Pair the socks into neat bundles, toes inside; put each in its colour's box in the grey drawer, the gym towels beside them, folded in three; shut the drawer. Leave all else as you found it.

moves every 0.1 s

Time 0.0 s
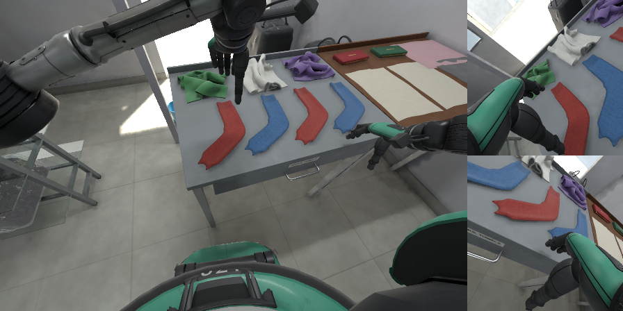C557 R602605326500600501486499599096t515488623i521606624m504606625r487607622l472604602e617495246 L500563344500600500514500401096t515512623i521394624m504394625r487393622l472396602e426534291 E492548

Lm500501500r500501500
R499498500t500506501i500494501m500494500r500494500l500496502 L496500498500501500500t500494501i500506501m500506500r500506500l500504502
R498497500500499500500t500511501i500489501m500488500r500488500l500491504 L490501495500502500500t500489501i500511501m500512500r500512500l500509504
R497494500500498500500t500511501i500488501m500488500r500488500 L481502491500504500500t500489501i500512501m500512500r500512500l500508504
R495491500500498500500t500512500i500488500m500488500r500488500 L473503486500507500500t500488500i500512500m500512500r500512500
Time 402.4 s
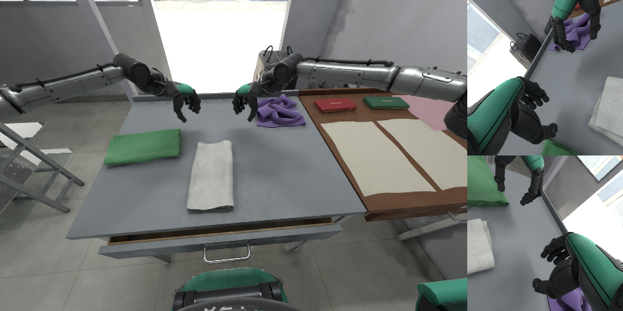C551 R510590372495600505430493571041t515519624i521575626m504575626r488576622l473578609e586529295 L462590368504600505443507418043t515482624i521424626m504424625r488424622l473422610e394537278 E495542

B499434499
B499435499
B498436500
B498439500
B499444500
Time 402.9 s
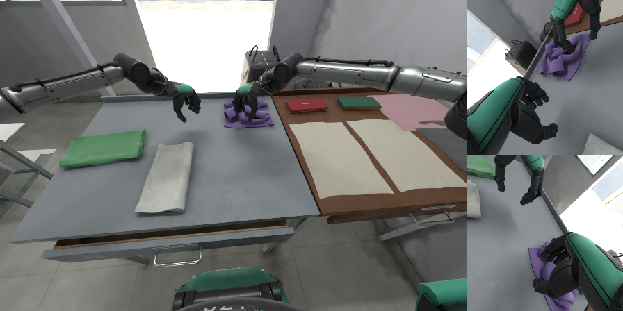C551 R510590372494600505430493571041t515519624i521575626m504575626r488576622l473578609e586529295 L461590368504600505443507418043t515482624i521424626m504424625r488424622l473422610e394537278 E495542

B499448499
B499453499
B499458500
B499465500
B499471500
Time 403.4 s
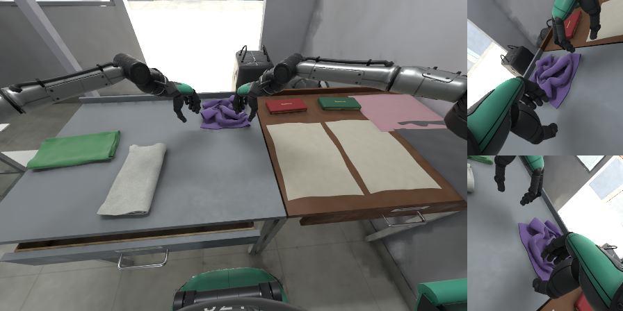C551 R510590372494600505430493571041t515519624i521575626m504575626r488576622l473578609e587529295 L461590368504600505443506418043t515482624i521424626m504424625r488424622l473422610e395537278 E495542

B500479500
B500486500
hold
hold
hold
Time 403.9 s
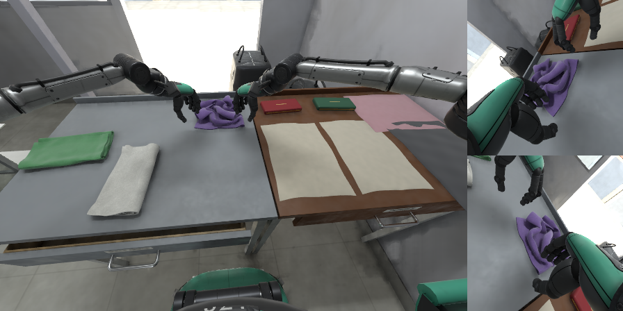C551 R510590372495600505430493571041t515519624i521575626m504575626r488576622l473578609e590529295 L462590368504600505443507418043t515482624i521424626m504424625r488424622l473422610e398537278 E495542

hold
hold
hold
hold
hold
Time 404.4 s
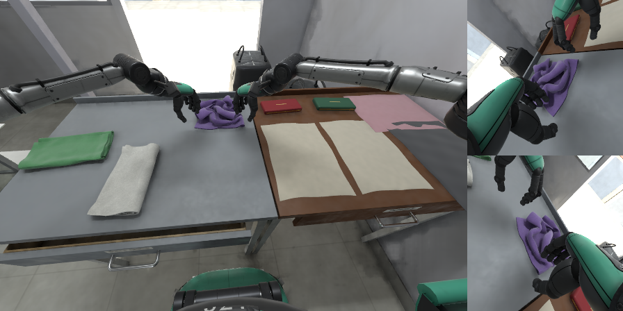C551 R510590372495600505430493571041t515519624i521575626m504575626r488576622l473578609e589529295 L462590368504600505443507418043t515482624i521424626m504424625r488424622l473422610e398537278 E495542

R500500500501498499500t500502500i500498500m500498500r500498500 L500500500501502501500t500499501i500502500m500501501r500502500
R500500501503496499500t500504499i500496499r500497500l499497500 L502500500503504502500t500497500m501500500r500503500l500503500
R501500501505494498500t501512498i500492498m500497499 L503500500504507503500t501488499i500507499m500503500
R501501502506492497500t500503500i500498500m500499500 L503501501505509504500t500498500i500502500m500501500
R501502502508490496500t500498501i500502501m500499500l500499500 L503502502507511505500t500489498i500506499m500504500
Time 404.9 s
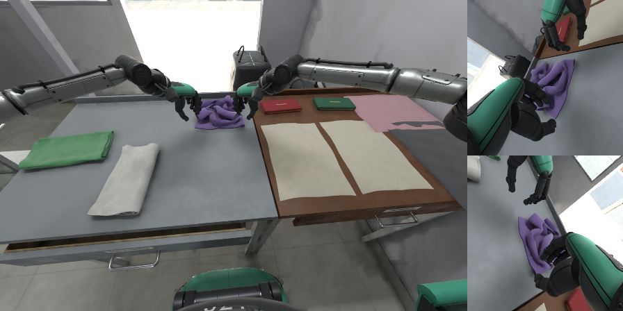C551 R510591374498599512422491562031t516526624i521570625m504573625r488573622l472575609e590530295 L462591369500599512434509426033t516475624i521429625m504426625r488427622l473425610e398537278 E495542

R500503503509488496500t499495501i500504501 L503503502508512506500t499504500i500498500m500501500
R500504504509488496500 L504505502508513507500m500501500
R501505504509488496500 L504506503508513507500
R501505505509488496500 L503507504508513506500
R501506505509488496500 L502507504509514506500
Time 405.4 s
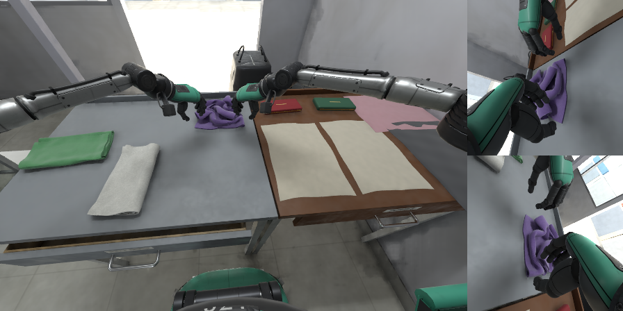C551 R511593377501596529410489542036t515522624i521573626m504572625r488573622l472575609e590533295 L464594371493596527417509445036t515478624i521428625m504428625r488427622l473425610e399540279 E495542

R500507505509487496500 L502508504509514506500
R500508505509488496500 L502509504508513506500
R500508505510488496500 L501509504508512506500
R500508505510488496500 L501510505508513506500e503504502
R501510506509488496500e497508501 L501510506508513506500
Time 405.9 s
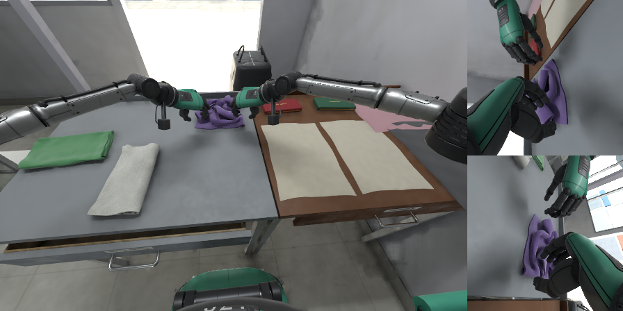C551 R511597380500589545402491518036t515522624i521573626m504572625r488573622l472575609e590538295 L465598375491589544405505469036t515478624i521428625m504428625r488427622l473425610e400543279 E495542

R501512507509488495500 L501512506508513506500
R500514507509488495500 L500514506508513506500
R500517507509488496500 L499517507508513506500
R499516507508489497500 L500516508508512506500
R499514506507491497500 L500515506506510505500
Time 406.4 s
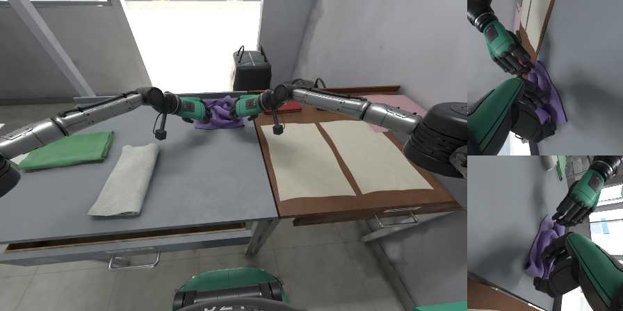C551 R511605385496581558400497496036t515522624i521573626m504572625r488573622l472575609e587546296 L465607379493581558400497492036t515478624i521428625m504428625r488427622l473425610e404549280 E495542

R500511504505493498500 L500510505505507503500
R500507503504495498500 L500507503503504502500
R500503501 L499503501502502501500
R500501500
hold
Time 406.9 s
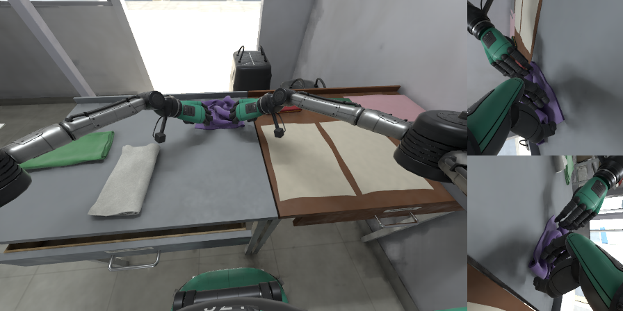C551 R511608386494579561400500490036t515522624i521573626m504572625r488573622l472575609e585549296 L465609380495579562400495498036t515478624i521428625m504428625r488427622l473425610e405552281 E495542

hold
R500500500 L501500500
R500501500 L501501500
R499502500 L501502500
R499503500 L501503500
R499504500 L502504500
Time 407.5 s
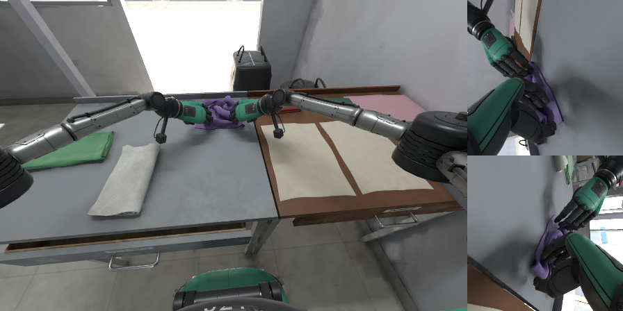C551 R511609386494579561400500490036t515522624i521573626m504572625r488573622l472575609e585550296 L465610380494579561400495497036t515478624i521428625m504428625r488427622l473425610e406552281 E495542

R499505500 L502504500
R499505500 L502504500
R499504500 L502503500
R499502500 L501502500
R499501499 L500501500
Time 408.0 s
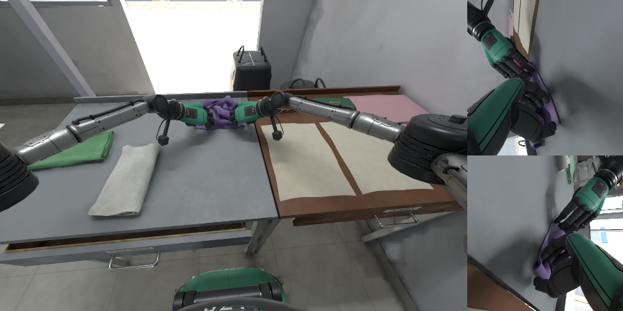C551 R510611386494579561400500491036t515522624i521572625m504572625r488573622l472575609e584551296 L466612380494579562400495497036t515478624i521428625m504428625r488427622l473425610e407553281 E495542

hold
R500501500
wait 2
R501502500i501501500 L500501498499500500500
R502502499499500500500 L500502497
R502502495498500500500 L501502494498499500500
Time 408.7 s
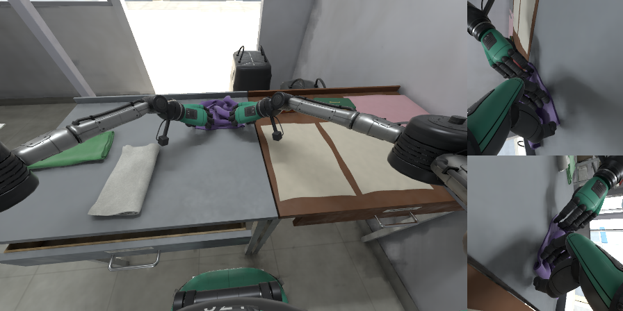C551 R510611386494579561400500491036t515522624i521572625m504572625r488573622l472575609e584551296 L466613380495579561400495497036t515478624i521428625m504428625r488427622l473425610e407553281 E495542

R502502491497500500500 L501502492498499499500
R502502489497500499500 L501501490498499499500
R502502488497500499500e507492499 L501501488497499499500i501500501
R501502486497500499500e507492499 L501501488497499499500
R501502486496500499500 L501501489496499499500
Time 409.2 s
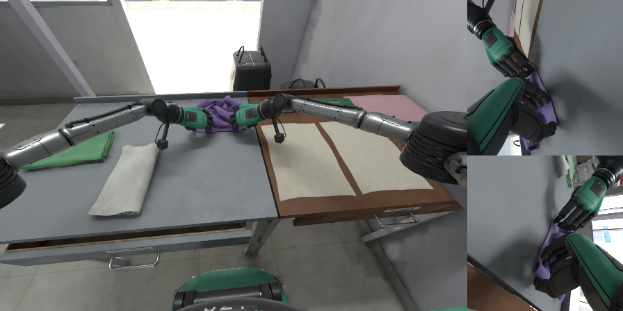C551 R511611380494582558400499491036t515522624i521572625m504572625r488573622l472575609e588549295 L467613375495582558400497495035t515478624i520428626m504428625r488427622l473425610e403553279 E495542

R501501489492500499500 L500501490492499499500
R501501491487500498500 L500501492487500499500i501499500
R501501493485500498500i501500500 L501501493485500499500e509494509
R501502494484500498500 L501501494484500499500
R501502495484500498500 L500501496484499499500
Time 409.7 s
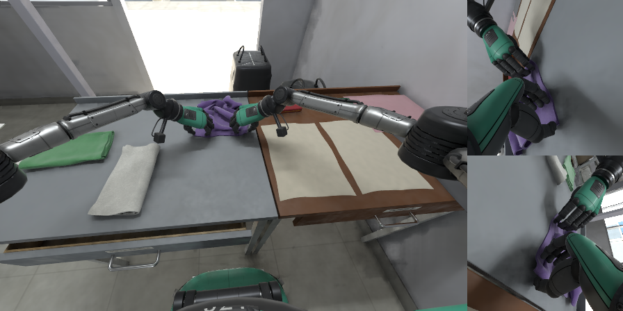C551 R511612375496592539400500491036t515522624i521572625m504572625r488573622l472575609e585547296 L467613370497592539400499494035t515478624i521429625m504428625r488427622l473425610e406550281 E495542

R500502496484499498500 L500501497484499498500i501498500
R500502498484499499500 L500501499484500498500
R500502500484500499500i501502501 L501501500485501498500
R500502501486500499500 L501501500487501498500i501499500
R500502500488500500500i501502501 L500501500489500498500
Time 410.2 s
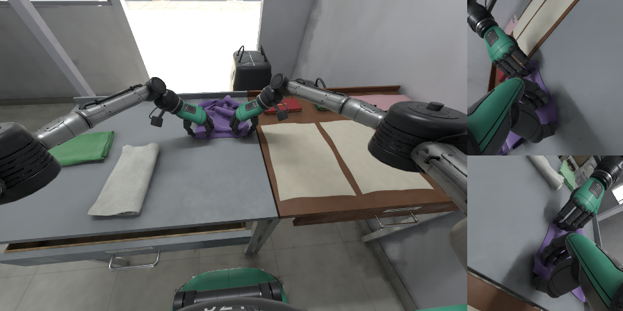C551 R511612374497599513400498491035t515522624i521572625m504572625r488573622l472575609e573548300 L467613368501599513400502494036t515478624i521428625m504428625r488427622l473425610e416551287 E495542

R500502500491500500500 L500501501491500499500
R501502500494499499500 L500501501494500499500
Lt501501501
R500502499499500499500 Li500500501
hold
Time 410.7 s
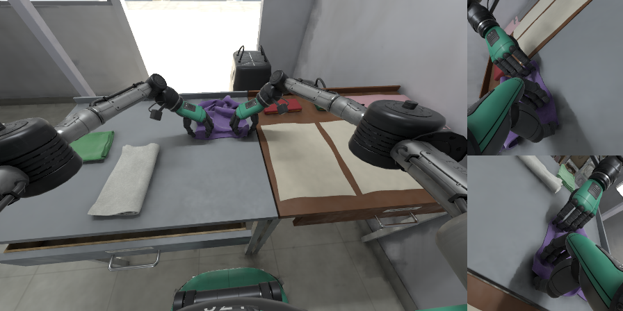C551 R511612373496600504400497491036t515522624i521572626m504572625r488573622l472575609e567549302 L467613368503600504400503494036t515478624i522427625m504428625r488427622l473425610e422551289 E495542

hold
Li499500500
Ri500501500
Ri500499500r500499500 Lt501500500i499503500r500501500l500499500
R500503500t500505500i500494500m500496501r500494500l500495500 L501501500t500495500i500507500m500505500r500505500l500503500
R498503500 L502502500
R498503499i500493499m500496500r500494500l500495500 L503503501t500495500i500508499m500505500r500505500
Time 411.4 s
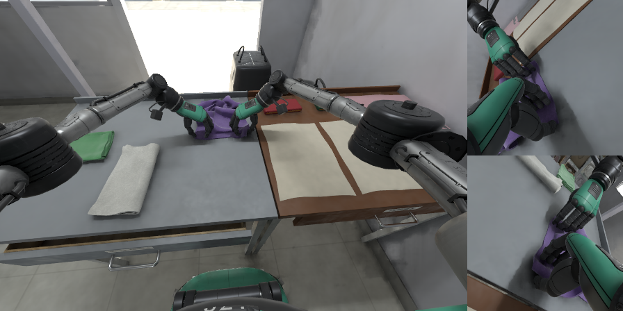C551 R511612373496600504400497491029t515525624i521569626m504569625r488568622l472571609e566549302 L467613368503600504400503494029t515475625i521432626m504431625r488431622l473427610e422551289 E495542

R498503499t500504500i500493499m500495500r500494500l500495500 L503503501t500495500i500508499m500505500r500505500l500504500
R498503500t500504500i500494500m500495500r500494500l500495500 L503502501t500495499m500505500r500505500l500504500
R498503500t500504500r500494500l500494500 L503503501t500495500i500506500m500505500r500505500l500505500
R498503500t500504500i500495500m500496501r500494499l500494500 L503503501t500495500i500505500m500505500r500505500l500505500
R498503500t500504500i500494500m500496501r500494499l500494500 L503503500i500505500m500504500r500505500l500506500
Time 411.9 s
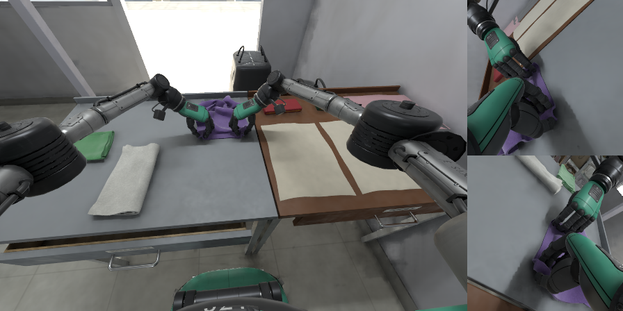C551 R509612373497600504401497490017t515530624i521561626m504563625r488560622l472563609e566549302 L469613368503600504400503494015t515470625i521441626m504439625r488438622l472433610e424551290 E495542

R498503500t500504500i500494500m500496501r500494500l500494500 L502503500t500495500i500505500m500504500r500505500l500506500
R498503500t500505500i500494500m500496501l500494500 L502503501t501494500i500505500m500504500r500506500l500506500
R498503500t500505500i500493499m500495500r500495500l500494500 L503503501t501494500i500506500m500504501r500506500l500506500
R498503500t500506499i500493499m500495500r500495500l500494500 L503503500t501493499i500506499m500504500r500506500l500506499
Rt500503499i500493499m500495500r500495500l500494500 L502503500t501492499i500506499m500505500r500506500l500506499
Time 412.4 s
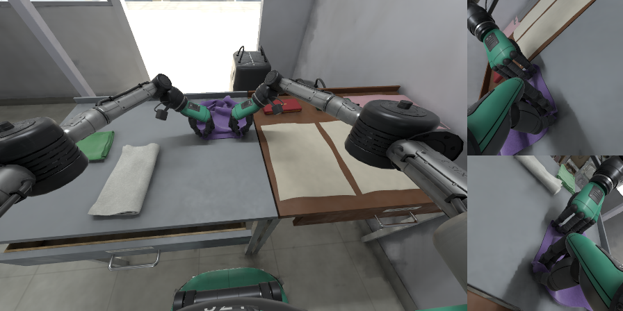C551 R508612373497600504400497491008t516532625i521554626m504557625r488551622l472554610e565549302 L471613368503600504400503494005t514466625i521448626m504445625r488447622l472442610e424551290 E495542

Ri500493499m501500500r500495500l500495500 Lt501496499m500505500r500506500l500506500
R500503501t500512497i499495498m500499499r500498500l500498500 Li500502500m500505500l500505500
Rt501524493i498491496m500496498 Lm500506500l501505500
Rt503533487i498486493m500493497 L500503500t501488497i499505498m500502499
Rt503533486i498484493m501492497 Lt502476492i499510496m501504497
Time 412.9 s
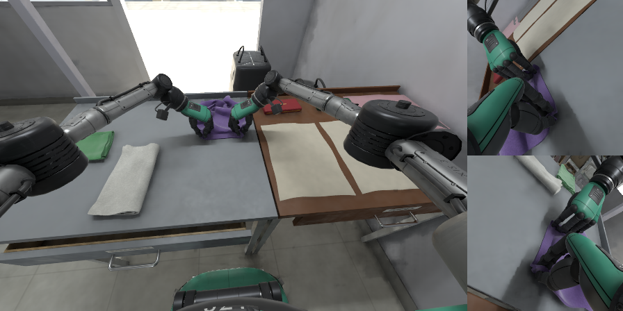C551 R507612373497600504400497491005t515534625i521551626m504555625r488548622l472550610e564549302 L471613368503600504400503494003t514468626i521450625m504450626r488453622l473450609e424551290 E495542

Lt504466486i498515493m501506495l500501500
Ri495485493 Lt504464485i498516493m501508496
Rt503530487i493487494r500499499l500499500
Ri492487494
Lm500507496
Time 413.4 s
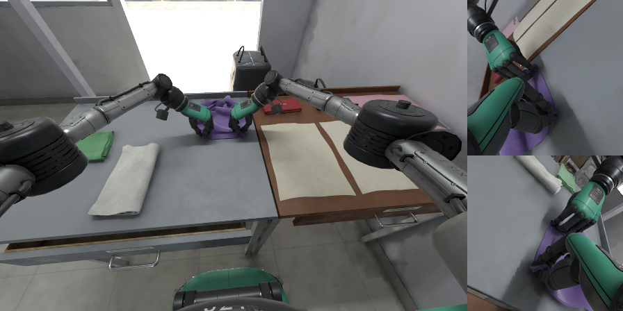C551 R507612373497600504400497491002t515536624i525551626m505554624r488548622l472549610e564549302 L471613368503600504400503494000t514466626i522450625m504450625r488453622l472451609e424551290 E495542

Rt503530487i493485493r500499500 Li497517492
hold
R500500500499500500500 L500500501
R500495500i492487494m500493497 L500494501499500500500
R500486500499500500500 L500485500
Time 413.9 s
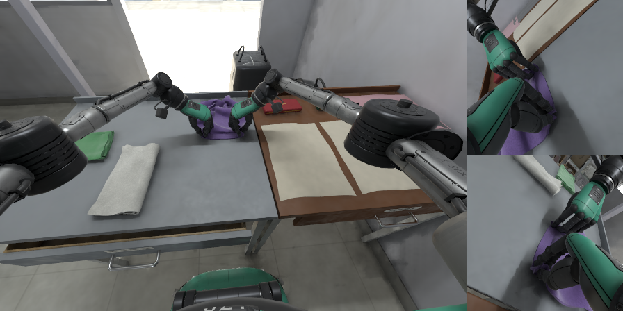C551 R507610372497600503400497491001t514537624i527550625m505554624r487548622l472549610e564548302 L471612368503600503400503494000t513464625i520448626m504450625r488453622l472451609e424550290 E495542

R500475499499501500500i492486494 L500475499499499500500
R499467497498501500500 L499466497499498500500
R499462496i495484493 L500461495498498500500
R499460495498501500500t506530487i497483492m500492497 L499459495498499499500
R499458494i499482492e511479500 L500459494498499499500e488480498
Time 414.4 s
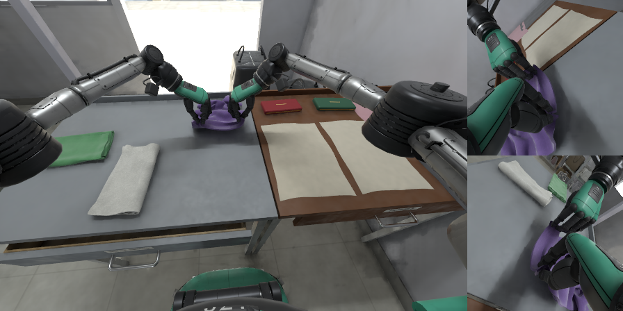C551 R507592371497600500400497493001t511537624i521552626m504555625r487548622l472549610e569541302 L471593366503600501400503491000t513464625i520448626m504450625r488453622l472451609e419544289 E495542

R500459492499501500500e513478499 L500458493499498500500
R500459491499501500500 L500458491499498500500
R500459488499502500500m501491496 L500459488500498500500
R499459487 L500460487500498500500
R500460486500501500500 L499460486500498500500
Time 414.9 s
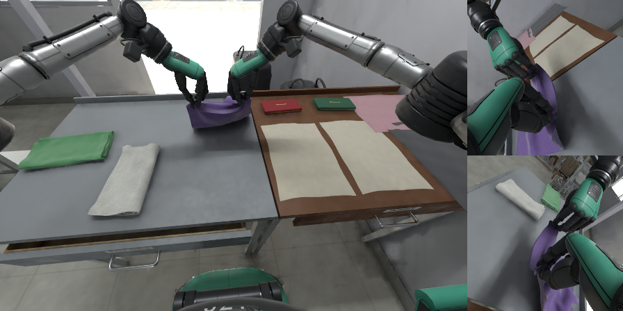C551 R507570365497600499400497495001t511538624i522552626m504555625r487548622l472549610e577531301 L471571360503600501401503487000t513464625i520448626m504450625r488453622l472451609e411534287 E495542

R500461484500501500500e513481495 L500461484499498500500
R500461483500502500500e513480494 L500462483499498500500e488482492
R500461482e511483494 L500461482500498500500
R500461481499501500500e510485493 L500461481500498500500
R500463480499501500500e509483493 L500463480
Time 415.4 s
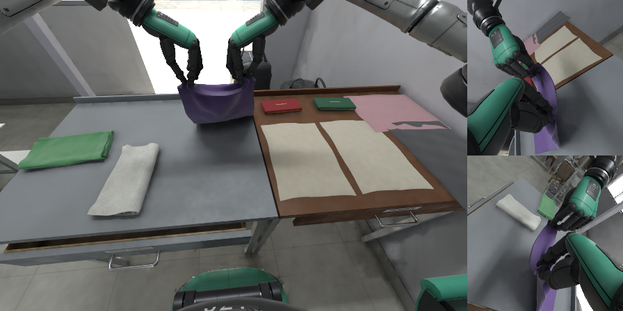C551 R507549355497600500400497498001t511538624i522552626m504555625r487548622l472549610e583522298 L471550351503600501401503484000t513464625i520448626m504450625r488453622l472451609e404525282 E495542

R501463479500502500500 L500463480499498500500
R501463478500502500500 L501463479
R501464477499502500500 L501465477500498500500
R501465476 L501466476
R501467474500502500500 L500466475500498500500
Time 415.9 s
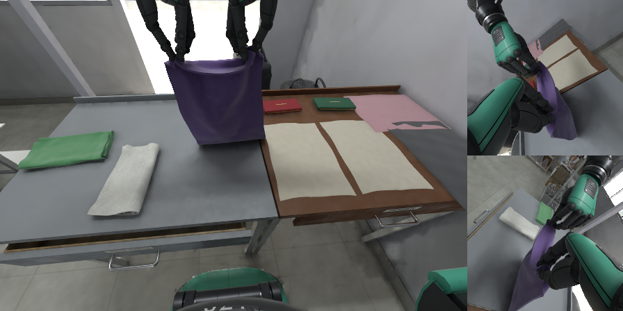C551 R507530343496600500400496501001t511538624i522552626m504555625r487548622l472549610e588514293 L471531339503600501402503480000t513464625i520448626m504450625r488453622l472451609e400518278 E495542

R501468472500502500500 L501468473499498500500e493485490
R502470470e506491494 L501470471e492485488
R502471468500501500500e510486488 L502472468500499500500
R502477466500502500500 L502477467499498500500
R502477464500502500500 L502477464500498500500
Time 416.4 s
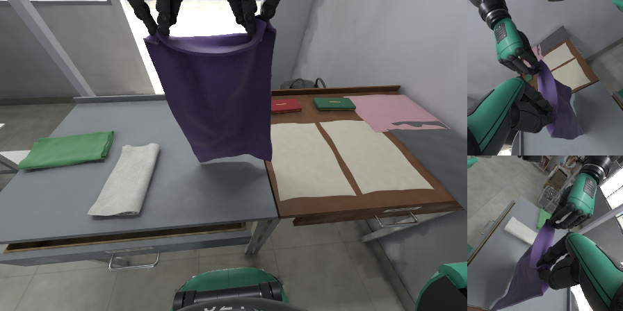C551 R508515326496600500400496505001t511538624i522552626m504555625r487548622l472549610e594507287 L472516323503600501403503477000t513464625i520448626m504450625r488453622l472451609e395511272 E495542

R503482462499502500500 L502482462500498500500
R503484461499502500500 L502484460
R503487462 L503487462499499500500e491493486
R503490467500501500500 L503490467e492494487
R502493474 L502494473499499500500e493495488
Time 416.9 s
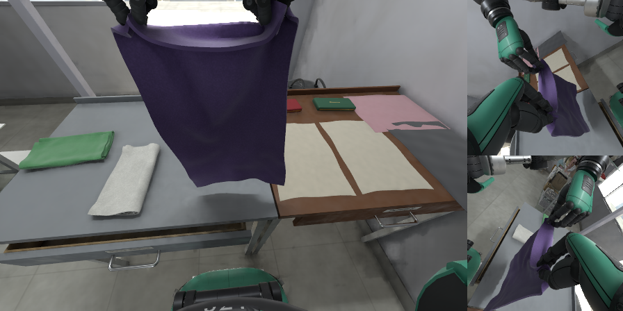C551 R509508307496600501400496508001t511538624i522552626m504555625r487548622l472549610e601505281 L474509303503600501403503475000t513464625i520448626m504450625r488453622l472451609e390508264 E495542

R501496481 L501497481e495498492
R501498488499500499500 L500498489e497500496
hold
hold
hold
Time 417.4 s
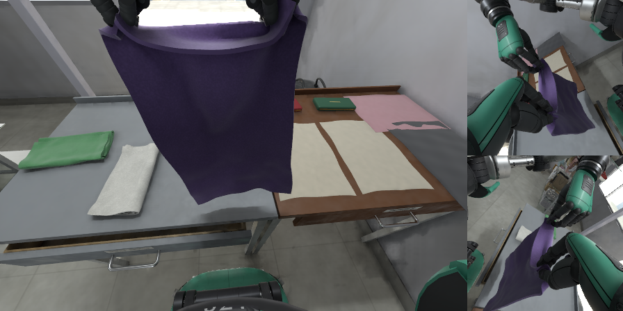C551 R510508302497600500400497508001t511538624i522552626m504555625r487548622l472549610e602504279 L474509299503600500403503474000t513464625i520448626m504450625r488453622l472451609e388508262 E495542

hold
hold
hold
hold
hold
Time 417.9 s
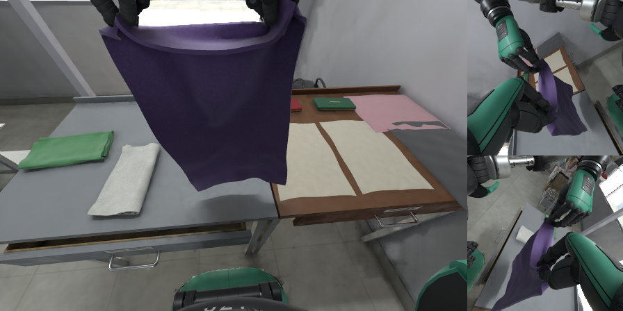C551 R510508302497600500400497508001t511538624i522552626m504555625r487548622l472549610e602504279 L474509299503600500403503474000t513464625i520448626m504450625r488453622l472451609e389508262 E495542

hold
hold
hold
hold
hold
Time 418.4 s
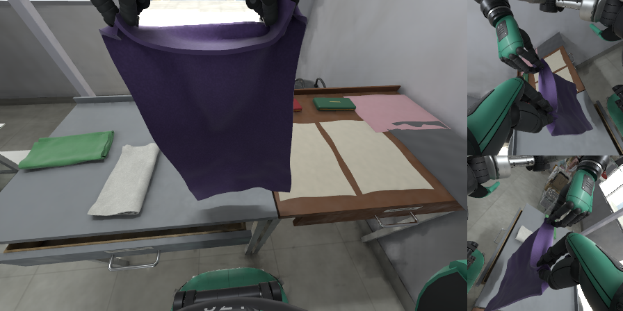C551 R510508302497600500400497508001t511538624i522552626m504555625r487548622l472549610e602504279 L474509299503600500403503474000t513464625i520448626m504450625r488453622l472451609e389508262 E495542

hold
hold
hold
hold
hold
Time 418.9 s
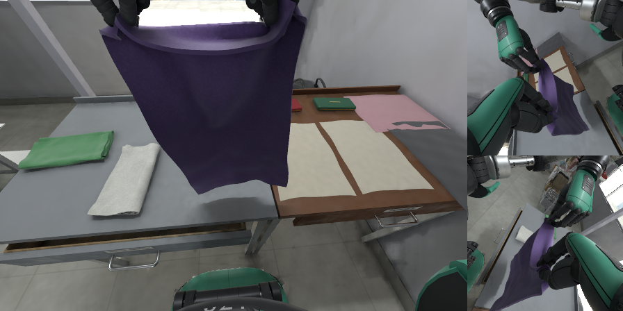C551 R510508302497600500400497508001t511538624i522552626m504555625r487548622l472549610e602504279 L474509299503600500403503474000t513464625i520448626m504450625r488453622l472451609e389508262 E495542

hold
hold
hold
hold
hold
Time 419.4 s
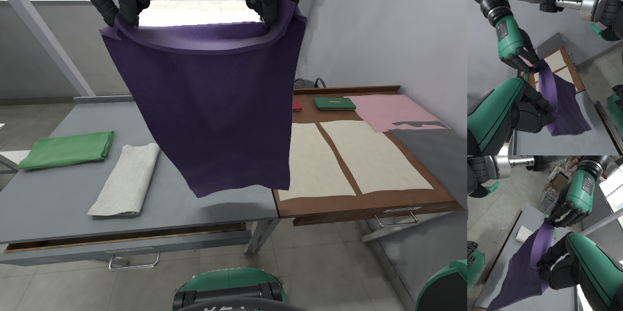C551 R510508302497600500400497508001t511538624i522552626m504555625r487548622l472549610e602504279 L474509299503600500403503474000t513464625i520448626m504450625r488453622l472451609e389508262 E495542

hold
hold
hold
hold
hold
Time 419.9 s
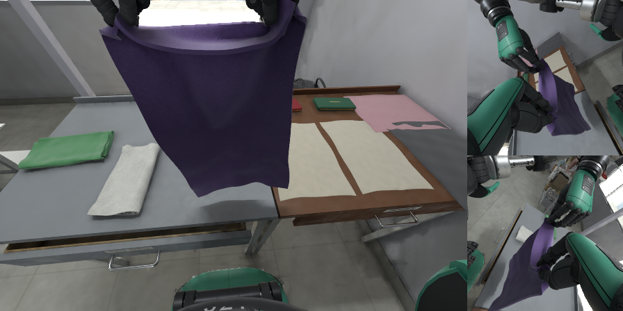C551 R510508302497600500400497508001t511538624i522552626m504555625r487548622l472549610e602504279 L474509299503600500403503474000t513464625i520448626m504450625r488453622l472451609e389508262 E495542

hold
hold
hold
hold
hold
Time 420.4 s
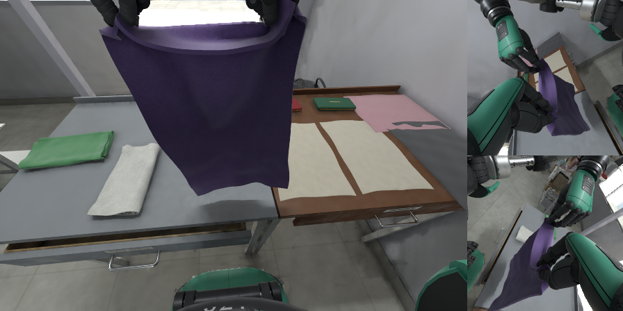C551 R510508302497600500400497508001t511538624i522552626m504555625r487548622l472549610e602504279 L474509299503600500403503474000t513464625i520448626m504450625r488453622l472451609e389508262 E495542

hold
hold
hold
hold
hold
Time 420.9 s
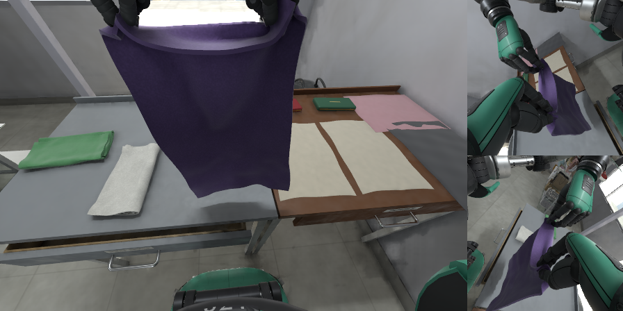C551 R510508302497600500400497508001t511538624i522552626m504555625r487548622l472549610e602504279 L474509299503600500403503474000t513464625i520448626m504450625r488453622l472451609e389508262 E495542

R500502499 L501500499
R499505499 L501500499500499500500
R499507499500501501500
R500507500e505500495 L500501500
R500508500e504500496
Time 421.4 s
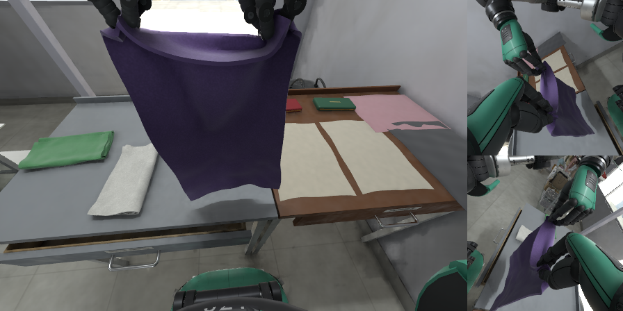C551 R510511302496600500400496509001t511538624i522552626m504555625r487548622l472549610e603505278 L474509299503600500404503473000t513464625i520448626m504450625r488453622l472451609e388508262 E495542

R500507499e503502498 L500502499501500500500
R499508499e502504500 L500502499
R499507500501500500500 L500503500
R500507501 L500503501
R500507501 L500504502
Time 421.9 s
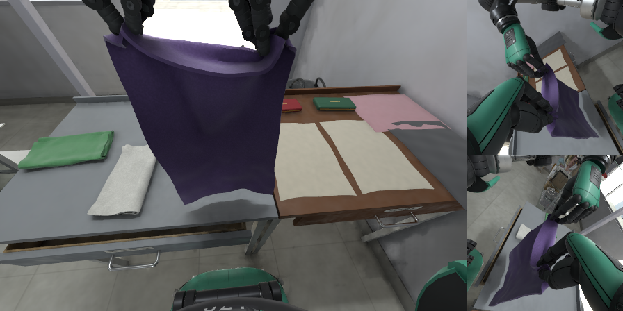C551 R509515302496600500400496509001t511538624i522552626m504555625r487548622l472549610e605507278 L474511299503600501404503474000t513464625i520448626m504450625r488453622l472451609e388509261 E495542

R500507502 L500505502
R500507503 L500506502
R500507504 L500507504
R500508506 L499508506
R499511509 L499511510
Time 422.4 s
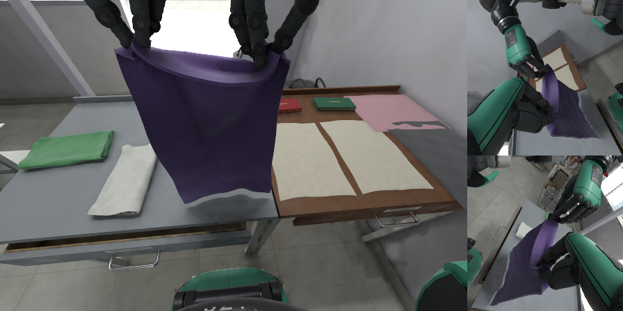C551 R509519305496600501400496508001t511538624i522552626m504555625r487548622l472549610e605509278 L474515302503600501404503474000t513464625i520448626m504450625r488453622l472451609e387510262 E495542

R498515513 L499515513
R498518517 L499518517
R498520520 L498520520
R498520521 L498520521
R498520521 L498520521e501506504
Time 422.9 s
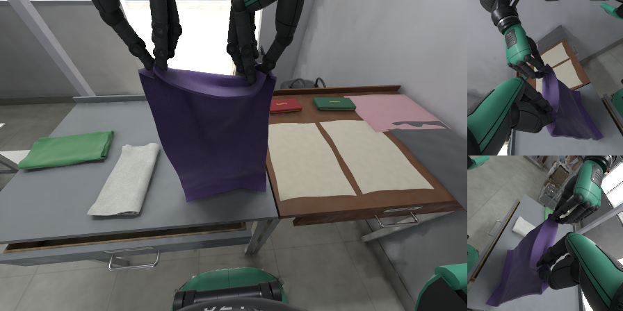C551 R508529315496600500400496508001t511538624i522552626m504555625r487548622l472549610e604513281 L473525311503600501404503474000t513464625i520448626m504450625r488453622l472451609e388515264 E495542

R498520521 L498520522e501504503
R498520520 L498519521e501506505
R498520521 L497520521500499500500
R498520521e495505506 L498520521
R498520521e495505505 L498520522
